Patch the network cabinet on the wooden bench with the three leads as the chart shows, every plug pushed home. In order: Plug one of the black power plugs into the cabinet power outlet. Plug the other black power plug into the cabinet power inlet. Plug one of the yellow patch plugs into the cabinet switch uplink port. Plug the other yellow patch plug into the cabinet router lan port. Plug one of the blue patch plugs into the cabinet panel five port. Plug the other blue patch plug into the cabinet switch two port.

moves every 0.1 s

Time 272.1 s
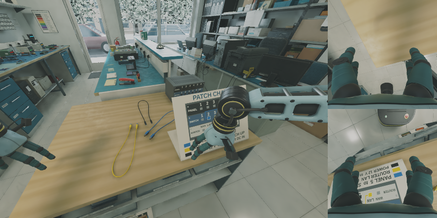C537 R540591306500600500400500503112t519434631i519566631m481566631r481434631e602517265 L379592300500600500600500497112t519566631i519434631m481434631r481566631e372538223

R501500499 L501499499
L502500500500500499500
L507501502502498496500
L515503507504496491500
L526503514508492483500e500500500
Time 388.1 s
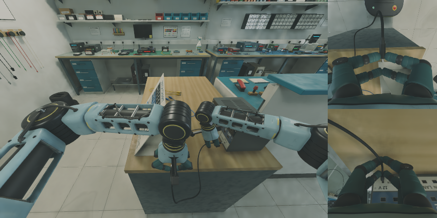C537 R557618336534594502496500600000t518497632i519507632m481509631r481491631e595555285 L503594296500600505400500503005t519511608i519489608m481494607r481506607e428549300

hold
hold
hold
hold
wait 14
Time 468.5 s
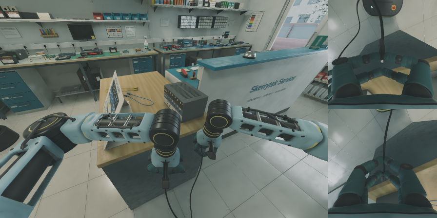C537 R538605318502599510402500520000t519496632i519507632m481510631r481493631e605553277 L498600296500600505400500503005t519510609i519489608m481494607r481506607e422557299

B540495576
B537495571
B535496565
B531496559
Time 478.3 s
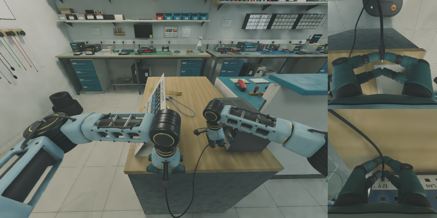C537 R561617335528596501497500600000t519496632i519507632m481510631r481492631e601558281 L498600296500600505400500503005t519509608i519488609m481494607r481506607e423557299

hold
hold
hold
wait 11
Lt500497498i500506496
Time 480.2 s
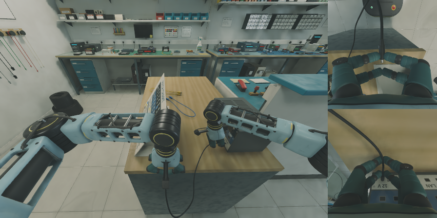C537 R562617335528596501497500600000t519496632i519507632m481510631r481492631e601558281 L498600296501600505400500503005t519510608i519488609m481494607r481506607e424557299

hold
hold
hold
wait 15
Lt500498499i500506495
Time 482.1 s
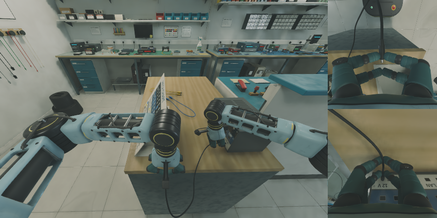C537 R562617335528596501496500600000t519496632i519507632m481510631r481492631e602558280 L498600296501600505400500503005t519510608i519488609m481494607r481506607e424557299

hold
hold
hold
hold
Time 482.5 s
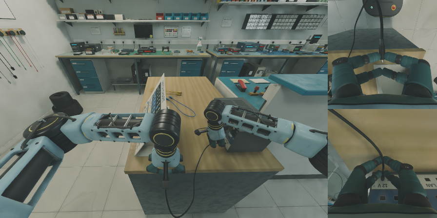C537 R562617335528596501496500600000t519496632i519507632m481510631r481492631e602558280 L498600296501600505400500503005t519510609i519489608m481494607r481506607e424557299

hold
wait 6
Lt500496498i500505497
hold
hold
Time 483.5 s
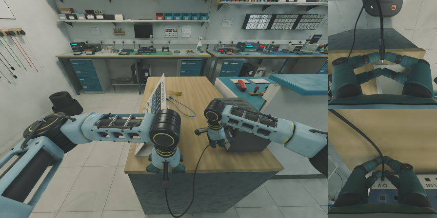C537 R562617335528596501496500600000t519496632i519507632m481510631r481492631e602558280 L498600296501600505400500503005t519510609i519489608m481494607r481506607e424557299

hold
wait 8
R508501499
R509502499
R511502499
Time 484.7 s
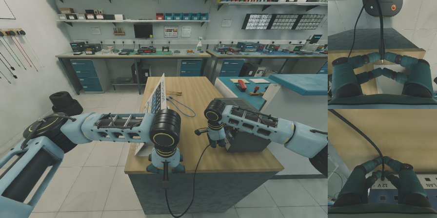C537 R563617335528596501497500600000t519496632i519507632m481510631r481492631e602558280 L498600296501600505400501503005t519510609i519489608m481494607r481506607e424557299

R511502499
hold
hold
Lt500496497i500504498
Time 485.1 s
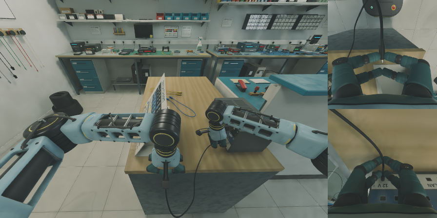C537 R564617335528596501496500600000t519496632i519507632m481510631r481492631e603558280 L499600296501600505400501503005t519510609i519489608m481494607r481506607e424557299

hold
hold
hold
hold
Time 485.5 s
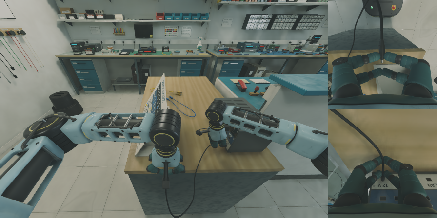C537 R563617335528596501496500600000t519496632i519507632m481510631r481492631e603558280 L499600296501600505400501503005t519510609i519489609m481494607r481506607e424557299

R506500500
R503500500
R500500500
R499499500
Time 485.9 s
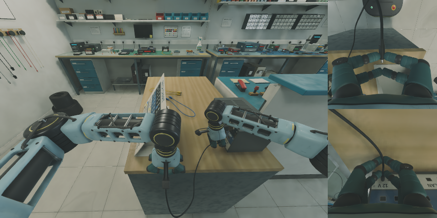C537 R562617335528596501497500600000t519496632i519507632m481510631r481492631e602558280 L498600296500600505400500503005t519510609i519489609m481494607r481506607e424557299

R499499499
hold
R500499499
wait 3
Rt500517490i500473484m500476487r500524486
Rt500509494i500483490m500485492r500515491
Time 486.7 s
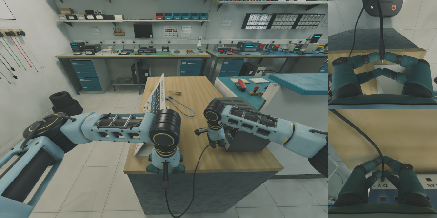C537 R562617335528596501497500600000t519496631i519507632m481510631r481492631e601558280 L498600296500600505400500503005t519510609i519489609m481494607r481506607e423557299

Rt500494498i500501496m500499498r500499497
Rt500485500i500512499m500509500r500489500
Rt500485500i500514499m500510500r500488500
Rt500488501m500511501r500489501
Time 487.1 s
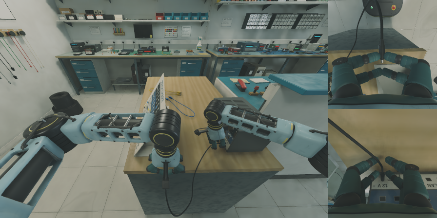C537 R562617335528596501497500600018t519482631i519516631m481517631r481483631e601558280 L498600296500600505400500503005t519510609i519489609m481494607r481506607e423557299

Rt500496500i500506500m500505500r500495500
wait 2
Rm500499500
R499499499
R499498499
R498496499e499496501
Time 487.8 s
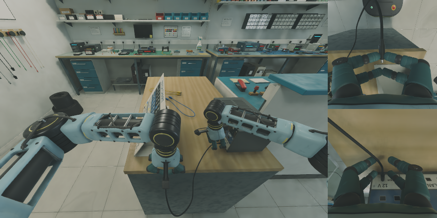C537 R562617335528596501497500600023t519480631i519519631m481519631r481480631e601558280 L498600296500600505400500503005t519510609i519489609m481494607r481506607e423557299

R495489499e498494502
R492482498501499500500e497491503
R491478495502495501500
R493478492504490501500
